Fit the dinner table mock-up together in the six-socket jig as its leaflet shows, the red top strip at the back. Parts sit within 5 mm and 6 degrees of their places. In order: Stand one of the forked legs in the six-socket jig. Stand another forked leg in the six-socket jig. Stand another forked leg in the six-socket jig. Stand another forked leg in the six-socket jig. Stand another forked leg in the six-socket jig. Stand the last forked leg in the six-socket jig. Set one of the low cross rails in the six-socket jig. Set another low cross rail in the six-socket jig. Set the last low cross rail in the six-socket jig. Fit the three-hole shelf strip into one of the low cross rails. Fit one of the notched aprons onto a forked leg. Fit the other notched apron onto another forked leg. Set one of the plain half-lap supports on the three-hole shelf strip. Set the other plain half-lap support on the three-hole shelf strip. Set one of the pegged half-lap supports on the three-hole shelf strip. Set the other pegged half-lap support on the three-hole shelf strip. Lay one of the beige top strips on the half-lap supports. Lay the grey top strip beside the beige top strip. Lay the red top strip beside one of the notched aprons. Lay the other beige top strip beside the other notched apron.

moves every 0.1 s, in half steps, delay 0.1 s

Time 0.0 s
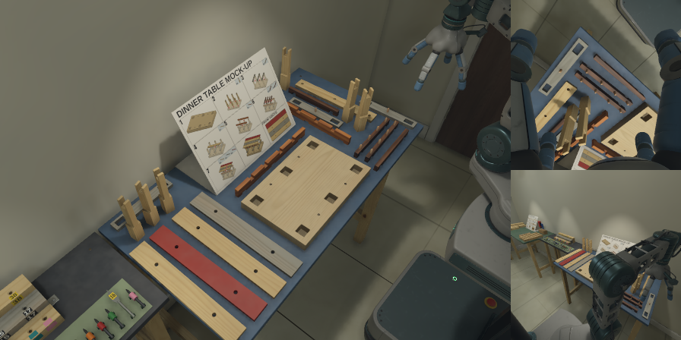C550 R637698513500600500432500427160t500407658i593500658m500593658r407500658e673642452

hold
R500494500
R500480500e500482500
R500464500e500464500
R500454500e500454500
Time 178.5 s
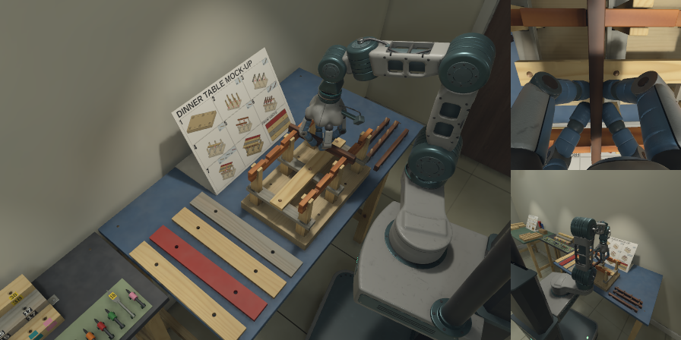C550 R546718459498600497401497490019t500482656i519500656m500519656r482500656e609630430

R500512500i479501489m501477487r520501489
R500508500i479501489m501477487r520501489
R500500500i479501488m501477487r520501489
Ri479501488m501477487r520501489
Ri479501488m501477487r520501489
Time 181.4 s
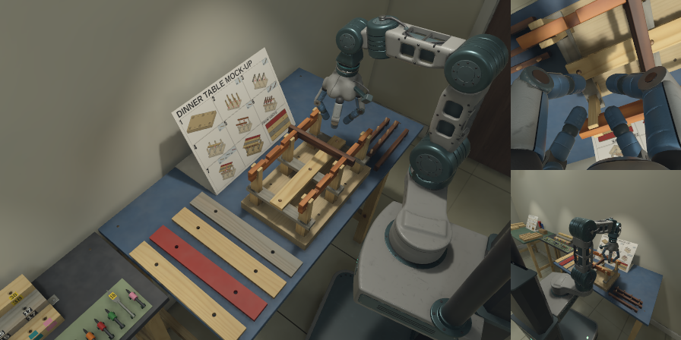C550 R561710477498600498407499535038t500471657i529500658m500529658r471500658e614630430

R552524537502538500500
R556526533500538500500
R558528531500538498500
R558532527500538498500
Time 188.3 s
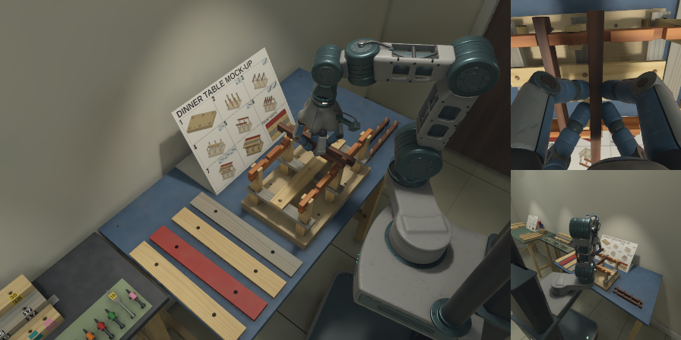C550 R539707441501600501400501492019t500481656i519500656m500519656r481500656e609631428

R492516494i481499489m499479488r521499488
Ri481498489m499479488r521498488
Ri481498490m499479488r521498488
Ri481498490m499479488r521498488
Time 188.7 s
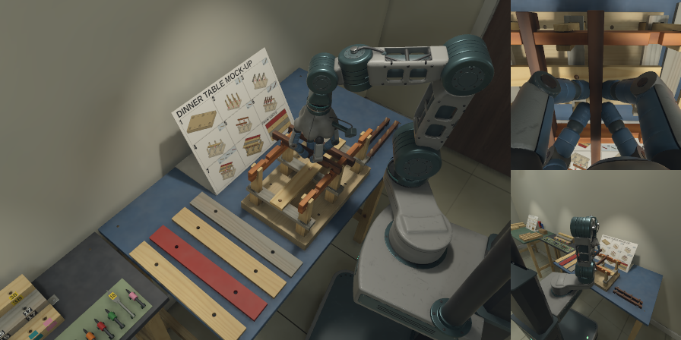C550 R538709440500600500401500490019t500481656i519500656m500519656r481500656e607631428

R500500500i481498490m499479488r521498488
R500504500500500502500i481498490m499479488r521498488
R500508500i481498489m499479488r521498488
R502510500498500502500i481498489m499479488r521498488
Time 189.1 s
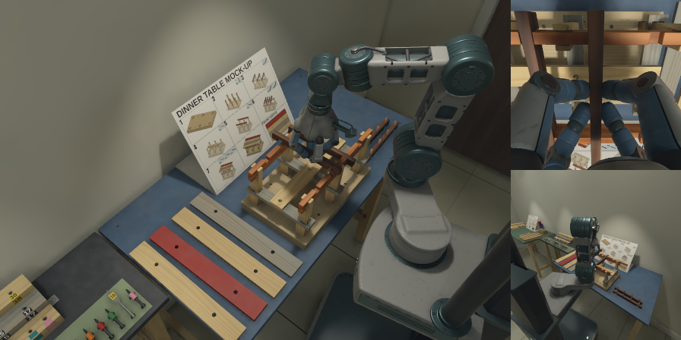C550 R538710440500600500401500490019t500481656i519500656m500519656r481500656e608631428

R500510500498500504500i481498490m499479488r521498488
R500510500i481498490m499479488r521498488
R500510500i481498490m499479488r521498488
R500510500i481498490m499479488r521498488
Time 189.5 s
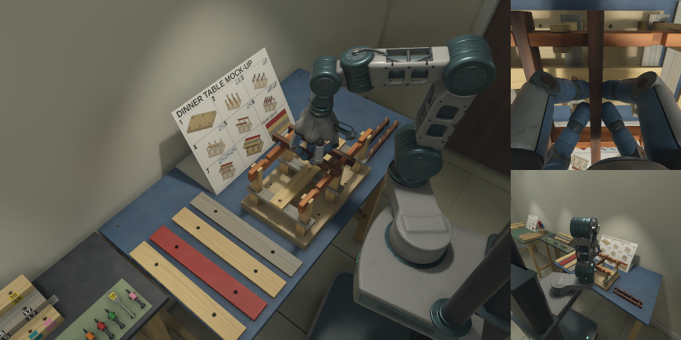C550 R538712440498600499401498490019t500481656i519500656m500519656r481500656e608631428

R500510500i481498490m499479488r521498488
R500510500i481498490m499479488r521498488
R500510500i481498490m499479488r521498488
R500510500i481498490m499479488r521498488
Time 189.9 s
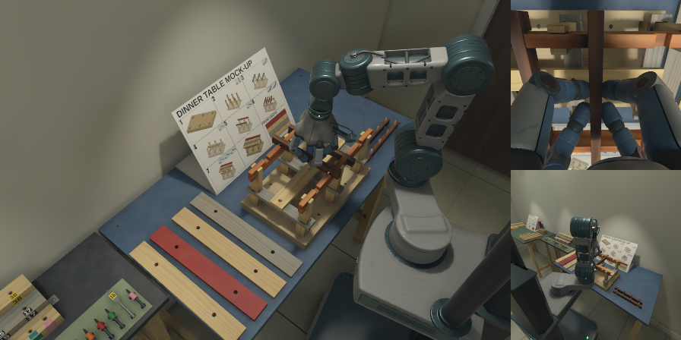C550 R538714440498600499401498490019t500481656i519500656m500519656r481500656e608630428

R500510500i481498490m499479488r521498488
R500510500i481498490m499479488r521498488
R500510500i481498490m499479488r521498488
R500510500i481498490m499479488r521498488
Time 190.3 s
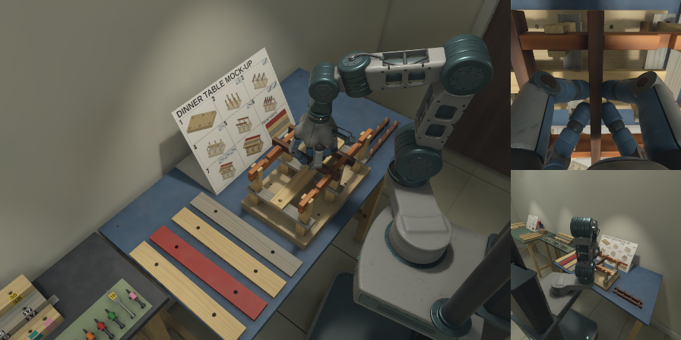C550 R538717440498600499401498490019t500481656i519500656m500519656r481500656e607630428

R500510500i481498490m499479488r521498488
R500510500i481498490m499479488r521498488
R500510500i481498490m499478488r521498488
Ri481497490m499478488r521498488
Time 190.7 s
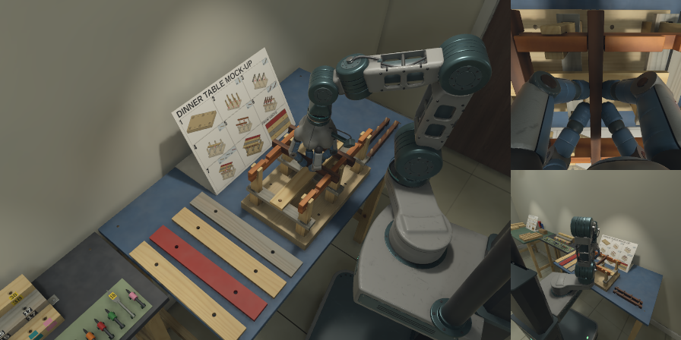C550 R538719440498600499401498490019t500481656i519500656m500519656r481500656e606630428

R500500500i481497489m499478487r521497488
Ri481497489m499478487r521497488
Ri481497489m499478487r521497488
Ri481497490m499478488r521497488
Ri481497490m499478488r521497488
Ri481497490m499478488r521497488
Rt500510496i485498492m499482491r517498491
Rt500504498i494499497m500493497r507499497
Rt500499500i501500500m500501500r499500500
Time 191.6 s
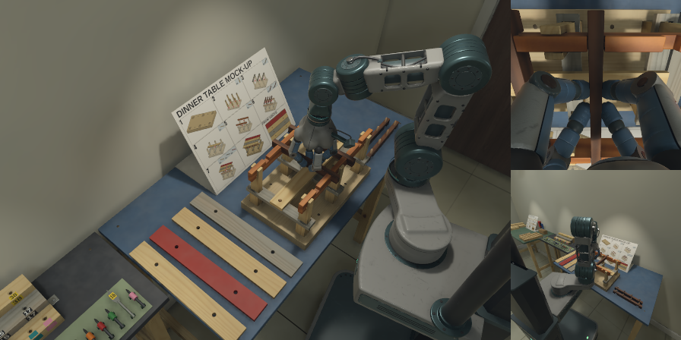C550 R538719440498600499401498490019t500481656i519500656m500519657r481500656e606630428

Rt500497500i503500500m500503500r497500500
Rt500495500i505500500m500505500r495500500
Rt500490500i509500500m500510500r490500500
Rt500489501i510500501m500511500r490500501
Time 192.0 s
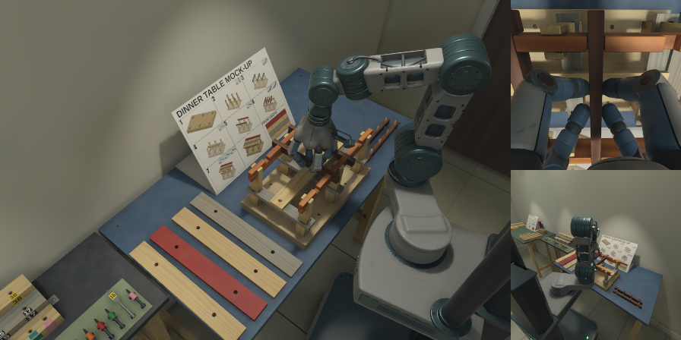C550 R538719440498600499401498490031t500475656i525500656m500525657r475500657e606630428

Rt500494501i507500501m500507500r493500501
R500496500t500499501i503500501r498500501
R502474500
R504450502500502500500m500499500
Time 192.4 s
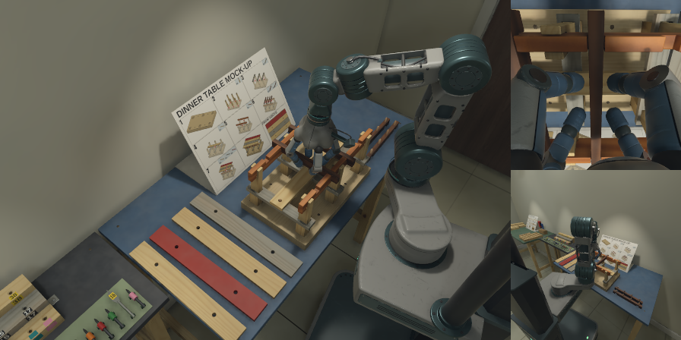C550 R538717440498600499401498490043t500469657i531500658m500531657r469500658e607630428

R513440511500508500500
R523446523500516502500
R536462540500524502500
R545480555500532504500
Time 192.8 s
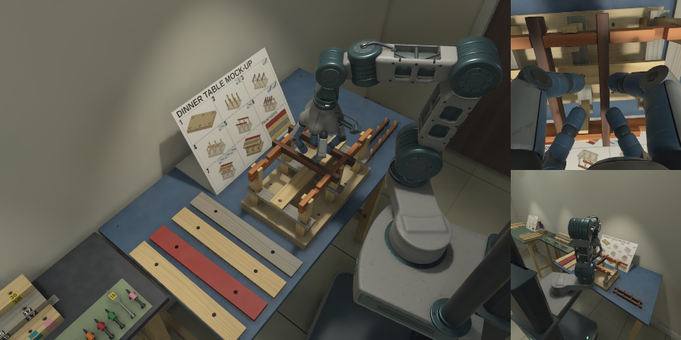C550 R541707443496600499400496498042t500469657i531500658m500531657r469500658e612631427

R548492565500536504500
R546498569500538504500
R542502571500538504500
R540506570500536504500
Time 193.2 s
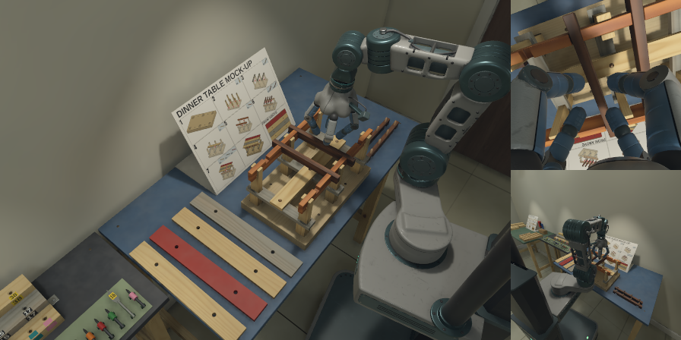C550 R551705457493600500403493524042t500469657i531500658m500531657r469500658e618631423

R540512572500536504500
R540518572500536504500
R540524572500538504500
R542528571500538504500
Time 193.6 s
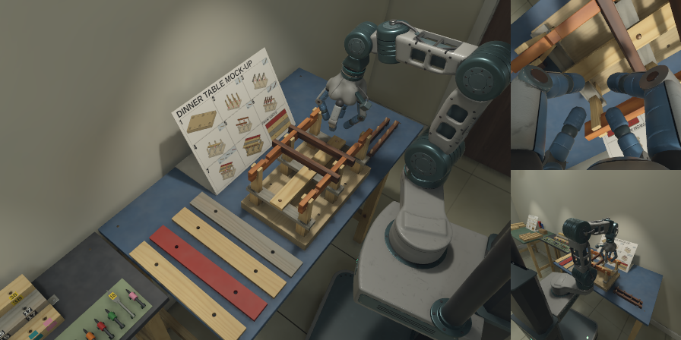C550 R559708472490600501413491549042t500469657i531500658m500531657r469500658e618631423

R546530567502536504500
R548530565502536504500
R553532559502538504500e507500522
R559536556500538504500
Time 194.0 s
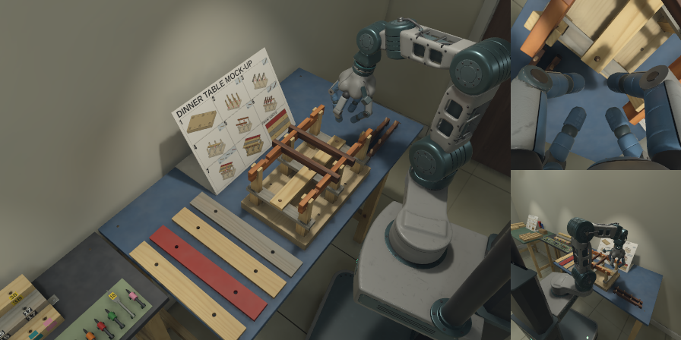C550 R570715488488599504432489573042t500469657i531500658m500531657r469500658e617630428

R565546548500536504500
R570554538500536504500
R574560528502538504500
R581562519502538504500
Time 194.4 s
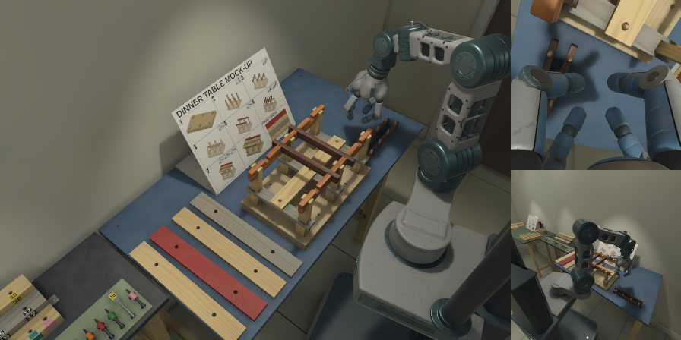C550 R585726497486599507455488588042t500469657i531500658m500531657r469500658e619631433

R582564509502536504500
R580566499500536504500
R575574492500534504500
R565580490500530504500
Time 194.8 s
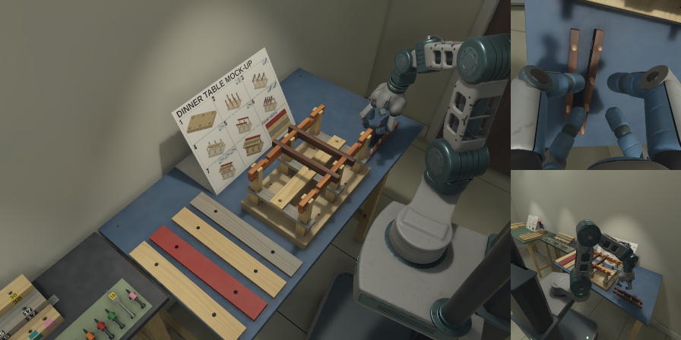C550 R601741497485598510479487597042t500469657i531500658m500531657r469500658e623632436

R545574493500520502500
R524558493500512500500
R510534497
R504512498502502500500
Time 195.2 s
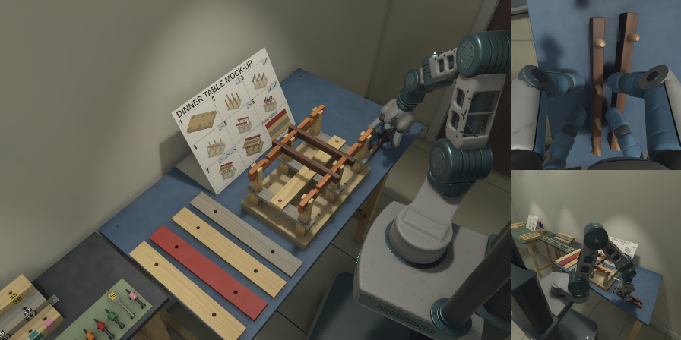C550 R608753496485598511490487599042t500469657i531500658m500531657r469500658e625634442

hold
hold
hold
hold
hold
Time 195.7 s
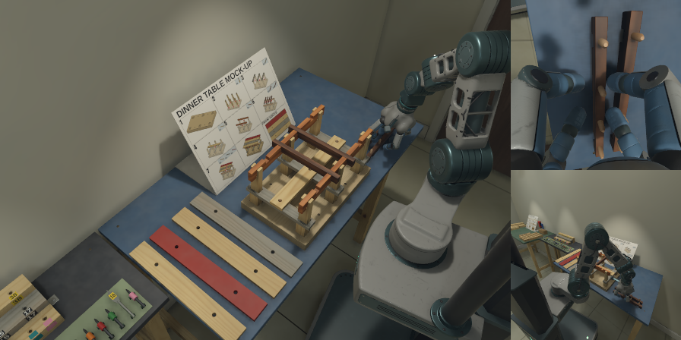C550 R608753496485598512490486599042t500469657i531500658m500531657r469500658e625634443

R498504500
R496508502
R496512502
R496512502
R498510502
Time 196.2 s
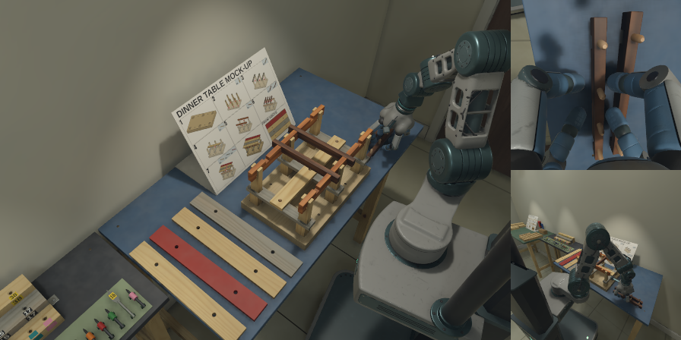C550 R607755497485598512490486599042t500469657i531500658m500531657r469500658e624635445

R498510502
R498510502
R496512500
R498512500
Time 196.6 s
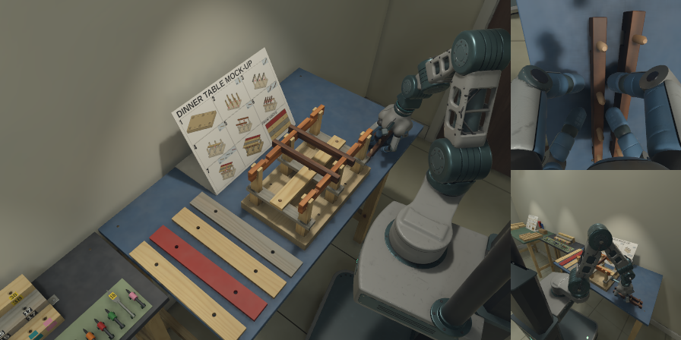C550 R607757497485598512490486599042t500469657i531500658m500531657r469500658e624635447

R498512502
R498508502
hold
hold
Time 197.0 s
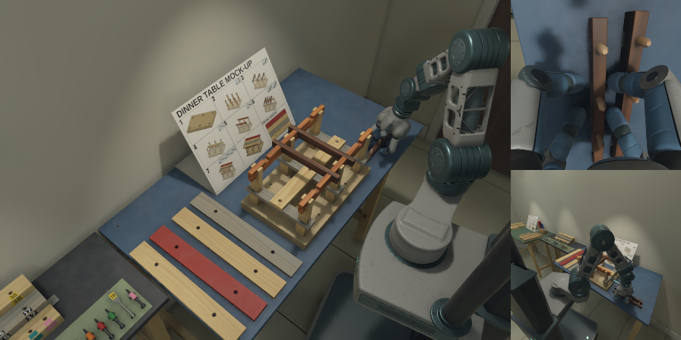C550 R606760497485598512490486599042t500469657i531500658m500531657r469500658e623636449

R500500500
hold
Rt500505500i495500500m500496501r506500500
Rt500512500i487500500m500489501r513500500
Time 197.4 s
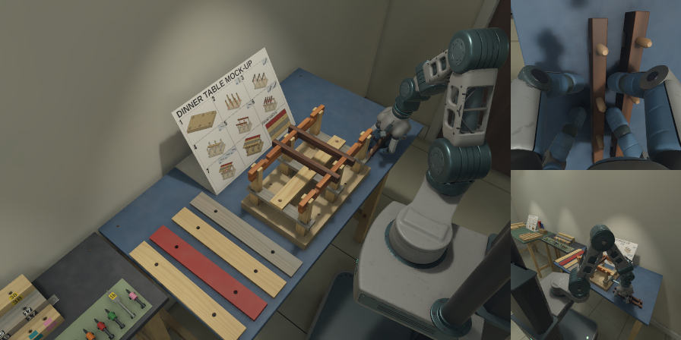C550 R606760497485598512490486599042t500469657i531500658m500530657r469500658e623636449

Rt500512500r513500500
Rt500511500i488500500m500488500r507500500
Rt500501500i498500499m500498499r502500499
Rt500505497i490500495m500490495r510500495
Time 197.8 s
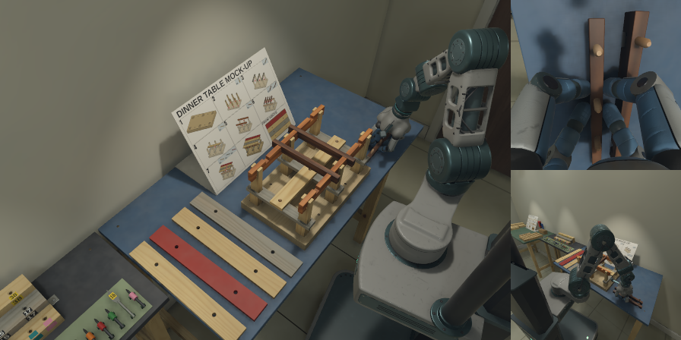C550 R606759497485598512490486599023t500480658i522500659m500522659r479500659e623636449

Rt500511493i481500489m500482489r519500489
Rt500516491i475500486m500476486r525500486
hold
hold
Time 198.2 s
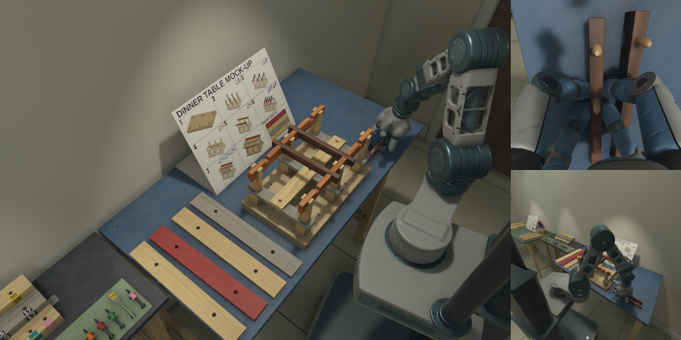C550 R606760497485598512490486599019t500482657i520500657m500520657r481500657e623636449

hold
R500496500
R500488500
R500466500500498500500
R496440500
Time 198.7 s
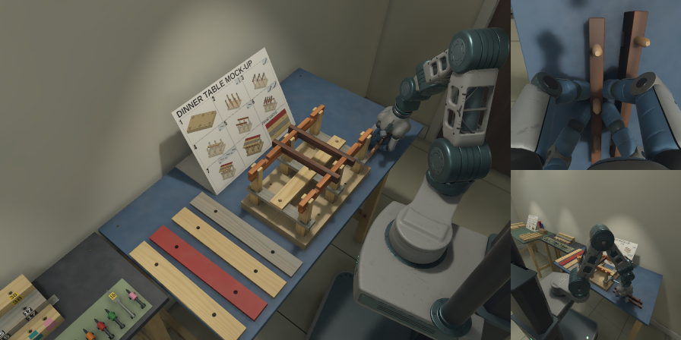C550 R606758497485598512490486599019t500482656i520500657m500519657r481500657e624635446

R484416501500494498500e508480436
R468404502500488498500e502484438
R446408503498480498500e491488451
R424418502498472498500
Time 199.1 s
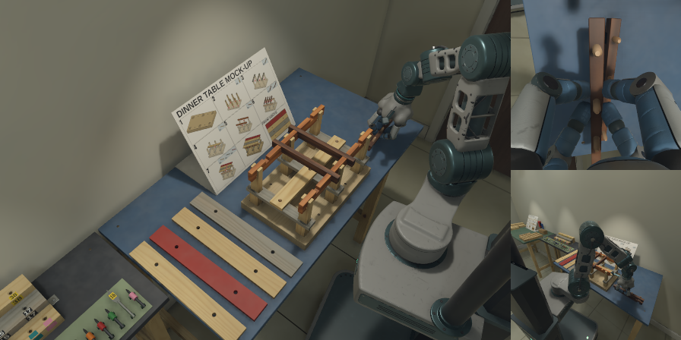C550 R603743497485598512485486598019t500482656i520500657m500519657r481500657e624632436

R412426497498466496500
R410428493500464496500
R409432487500466496500
R411432479500466496500
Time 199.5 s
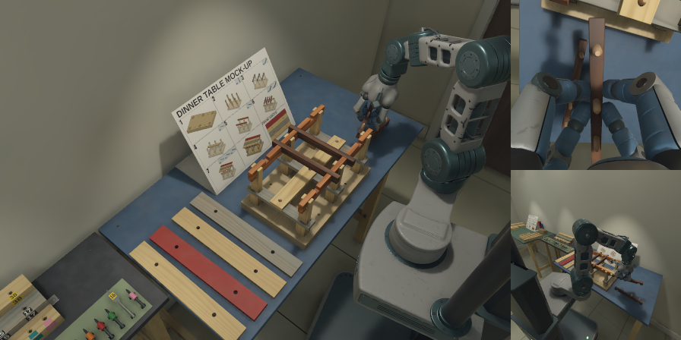C550 R584724496485599508461487591019t500482656i520500657m500519657r481500657e619631430

R414432471500464496500
R416434463500464496500
R419438453498464496500
R423444445498464496500
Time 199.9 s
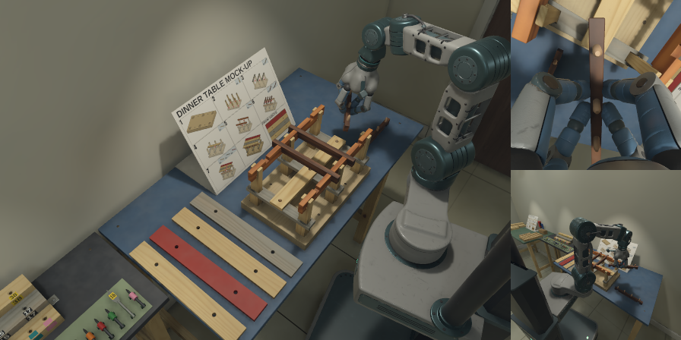C550 R568712491487599505441488580019t500482656i520500657m500519657r481500657e615630429

R428458436500464496500
R430474428500462498500
R434488422498462496500
R441496418498462496500
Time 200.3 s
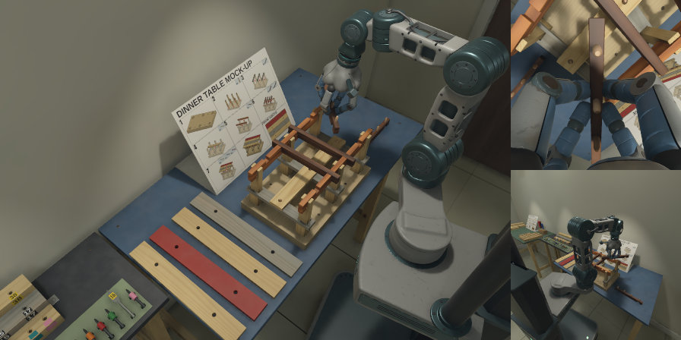C550 R551702475489599502420490559019t500482656i520500657m500519657r481500657e611630426

R447502415500462496500
R453502411500462496500e496500504
R455500409500462496500
R459500409498462496500
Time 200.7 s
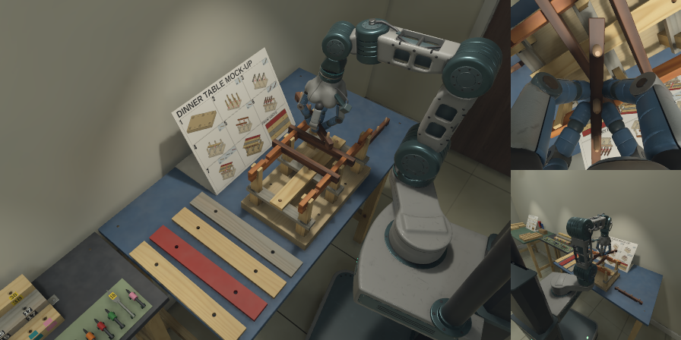C550 R542702459492600500408492538019t500482656i520500657m500519657r481500657e610630426

R459502407498462496500i476499486m500478488r523499487
R461504408498462496500
R463508412498462498500
R467514418500466498500
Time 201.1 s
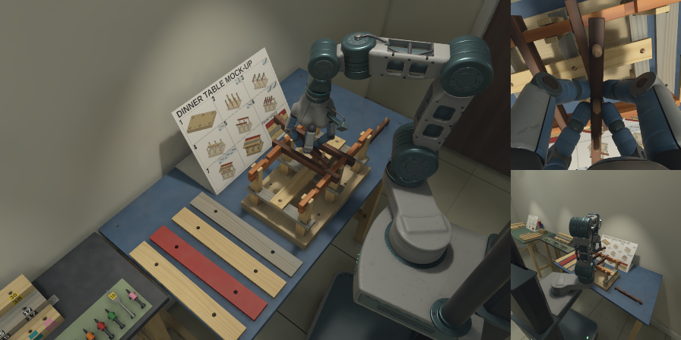C550 R533703440495600498401495511019t500482657i519500657m500519657r481500657e607631427

R476526436500474498500
R484534459498484498500
R493526482498492498500
hold
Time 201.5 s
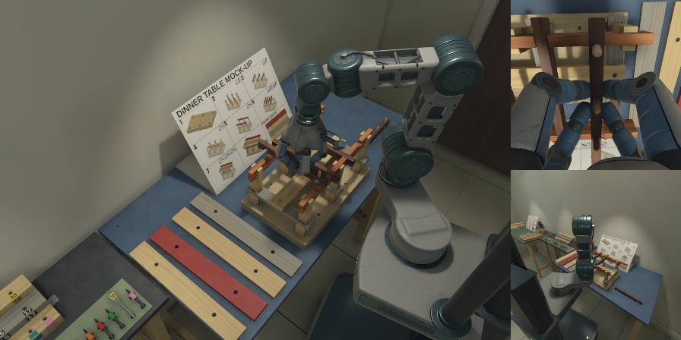C550 R528709426498600497400498491019t500482657i519500657m500519657r481500657e600630428

hold
R500500500500500502500
R500500500
hold
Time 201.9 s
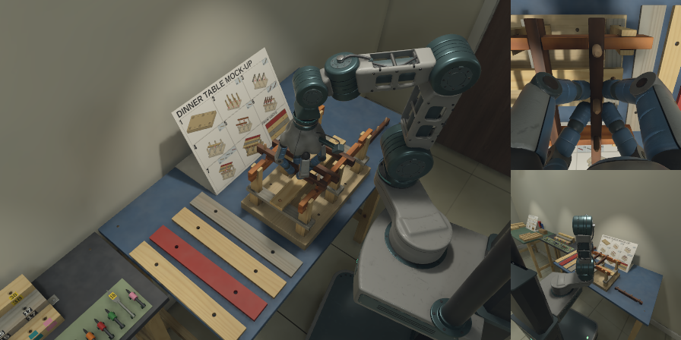C550 R528709426498600497400498490019t500482657i519500657m500519657r481500657e600630428

R500500502
R500506502
R500510500
R500510500
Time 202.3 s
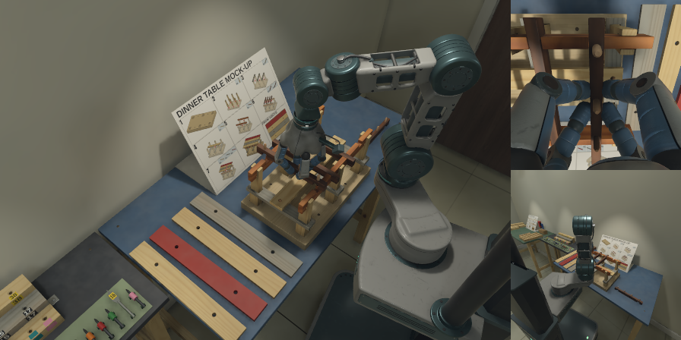C550 R528710426497600497401497490019t500482657i519500657m500519657r481500657e600630428

R500510500i476499486r523499487
R500510500i476499486r523499487
R500510500i476499486r523499487
R500510500i476499486r523499487
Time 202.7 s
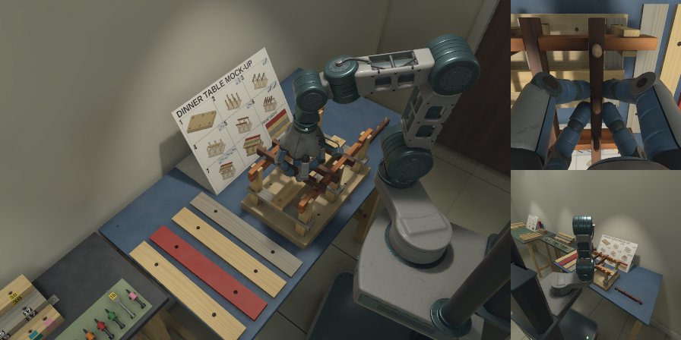C550 R528712426498600497401497490019t500482657i519500657m500519657r481500657e599630428

R500510500i476499486r523499487
R500510500i476499486r523499487
R500510500i476499486r523499487
R502510500i476499486r523499487
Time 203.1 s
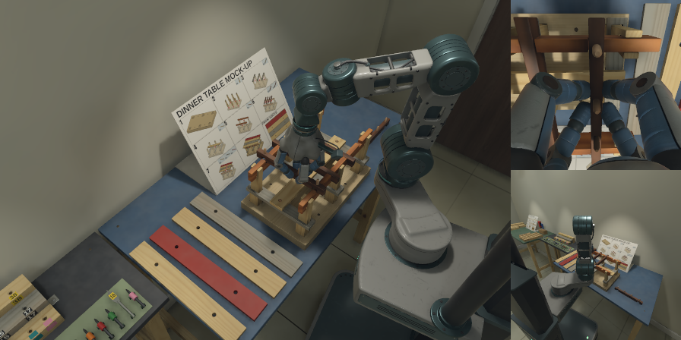C550 R528714426498600497401497490019t500482657i519500657m500519657r481500657e599630428

R502510500i476499486r523498487
R500510500t500513493i476498486r523498487
R500510500i476498486r523498487
R500510500i476498486r523498487
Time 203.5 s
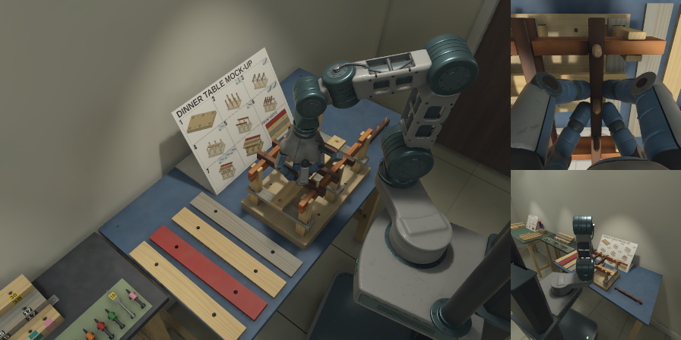C550 R528716426497600497401497490019t500482656i519500657m500519657r481500657e598630428

R500510500i476498486r523498487
R500510500i476498486r523498487
R500508500i476498486r523498487
Ri476498486m500479488r523498487
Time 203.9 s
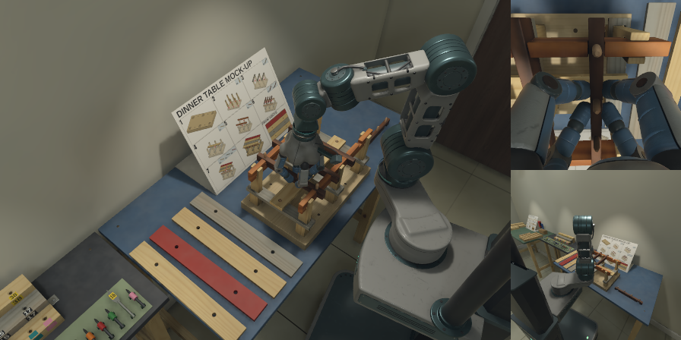C550 R528719426497600497401497490019t500482656i519500657m500519657r481500657e598630428

R500500500i476498486r523498487
Ri476498486r523498487
Ri476498486r523498487
Ri476498486r523498487
Ri476498486r523498487
Ri476498486r523498487
Rt500508497i486499493m500488494r513499494
Rt500501500i499500500m500499500r501500500
Rt500498500i502500500m500502500r498500500
Rt500496500i504500500m500504500r496500500
Rt500492499i507500499m500507499r491500499
Rt500491500i508500500m500508500r491500500
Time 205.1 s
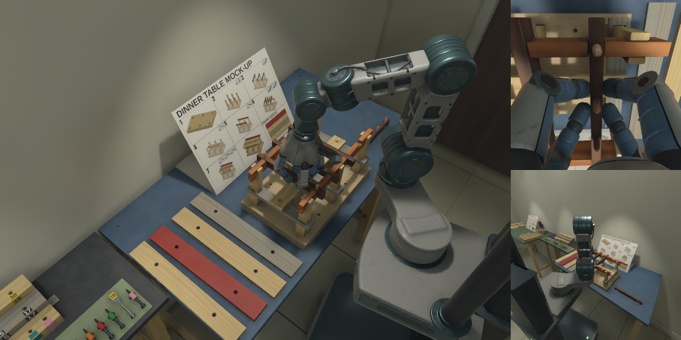C550 R528719426497600497401497490024t500479657i522500658m500522657r479500658e598630428

Ri506500500m500506500r493500500
Rt500498501i503500500m500503500r497500500
R500486500
R500458502r501500500
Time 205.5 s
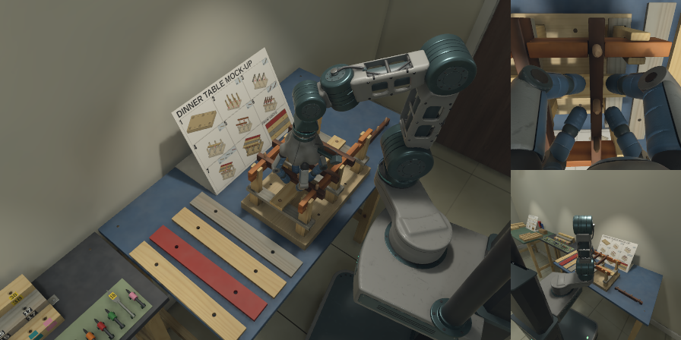C550 R528719426498600497401497490040t500471657i529500657m500529657r470500657e598630428

R506434506500504500500
R517426519500510500500
R530438534500518500500
R543462553500528498500
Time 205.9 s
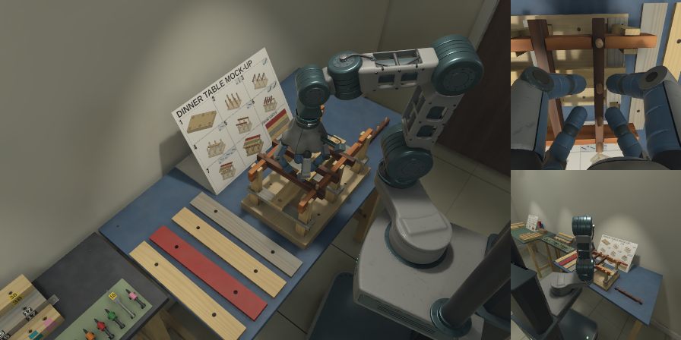C550 R529707427497600497400497493039t500471657i529500657m500529657r471500657e602631428

R552486567498534498500
R554500575500538498500
R556508577500538498500
R554510577500538498500
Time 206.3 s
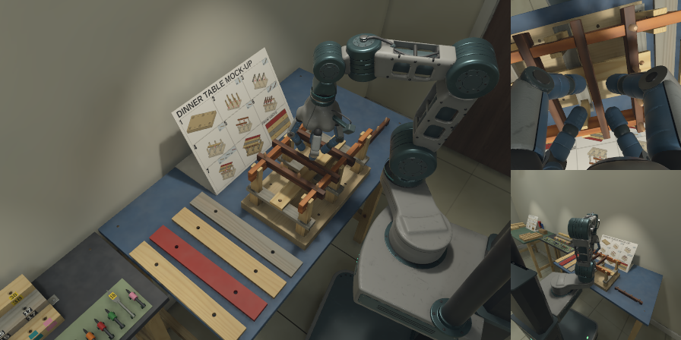C550 R539702440497600497401497517039t500471657i529500657m500529657r471500657e611631426

R553510579500538498500
R553510579502540498500
R553512579502540498500
R554516577502538498500
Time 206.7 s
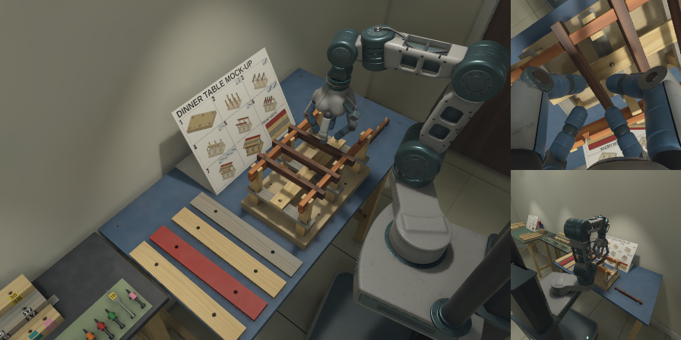C550 R552705459497600498412499547039t500471657i529500657m500529657r471500657e615631423

R554522577502538498500
R554528577502538498500e497496518
R556532575502540498500
R560534574502540498500
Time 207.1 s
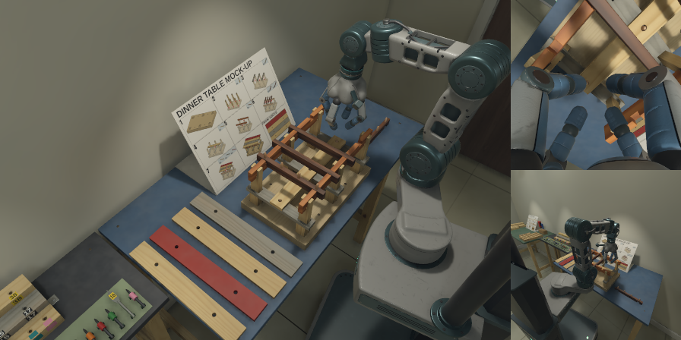C550 R563710475498600499428500569039t500471657i529500657m500529657r471500657e614630426

R560538572502538498500
R564540570502538498500
R566548566502538500500
R567560560502536500500
